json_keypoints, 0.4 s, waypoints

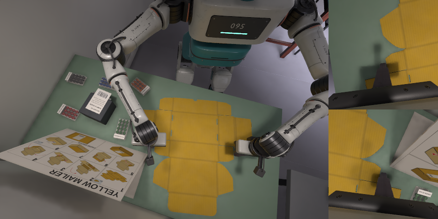R 555 -294 752, 4 -1 -100, 5 -100 1, 0. L 561 104 752, 3 0 -100, -9 -100 0, 0. Base. Camera 642 -226 1501, -34 -3 -94, -8 100 0
{"right": {"points": [550.1, -292.7, 872.4, 554.3, -283.7, 752.4, 555.3, -303.7, 752.6]}, "left": {"points": [557.2, 103.6, 872.3, 560.5, 93.8, 752.4, 562.2, 113.7, 752.5]}, "base": [0.0, 0.0, 0.000]}

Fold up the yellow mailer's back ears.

{"right": {"points": [531.6, -282.2, 879.7, 553.2, -272.8, 761.6, 554.2, -292.8, 761.9]}, "left": {"points": [537.5, 95.4, 879.6, 559.0, 84.5, 761.6, 560.5, 104.8, 761.8]}}
